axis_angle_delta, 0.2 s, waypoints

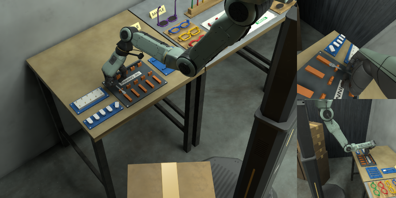R 632 84 28, -2 -7 -100, 31 95 -7, 3, tips 23 40 129, 24 73 130, 8 52 89, -13 49 79. Base. Camera -288 944 1324, 43 -50 -75, -80 -60 -5

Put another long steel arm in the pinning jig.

position: -0.9 -3.4 0.6; rotation: 0.55 0.45 -0.71 0.7; gripper: 0.3; thumb: 0.0 -0.1 0.1; index: 0.0 0.0 0.0; middle: 0.0 0.0 0.0; ring: 0.0 0.0 0.0
